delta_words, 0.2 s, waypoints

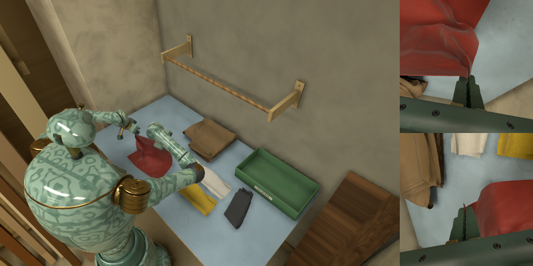R -200 1006 916, 19 92 35, -42 40 -81, 2. L -406 1005 1034, 20 89 41, -82 -8 56, 3. Base. Camera 1158, -2 70 71, 100 2 0

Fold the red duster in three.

R right 10 down 19 away 16 tipaway 1 open 1 L right 7 down 20 away 17 tipaway 1 close 1 B500500500
